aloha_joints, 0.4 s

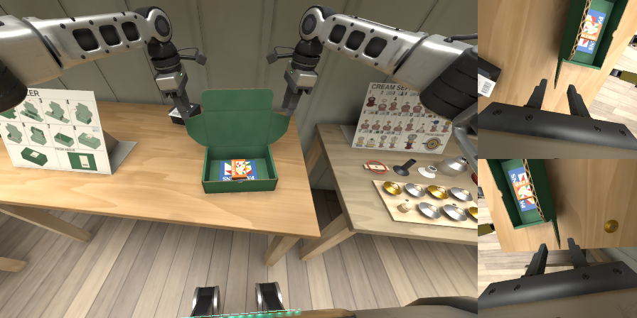R joints 95 28 -87 60 96 -93 -57, 572 -185 235, -1 10 -99, 100 0 -1, 40. L joints 101 21 -101 58 107 -87 -54, 572 137 235, -1 -10 -99, -100 1 1, 40. Torso joints 415. Base. Head -3 48. Camera 118 -4 507, 67 -4 -74, -5 -100 0
[1.761, 0.370, -1.756, 1.014, 1.873, -1.515, -0.951, 0.37, 1.650, 0.485, -1.525, 1.050, 1.684, -1.629, -0.992, 0.36, 0.415, 0.000, 0.000, 0.000, -0.054, 0.839]

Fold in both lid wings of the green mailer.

[1.697, 0.370, -1.779, 1.019, 1.848, -1.444, -0.955, 0.27, 1.578, 0.496, -1.531, 1.072, 1.649, -1.564, -0.990, 0.27, 0.415, 0.000, 0.000, 0.000, -0.054, 0.839]
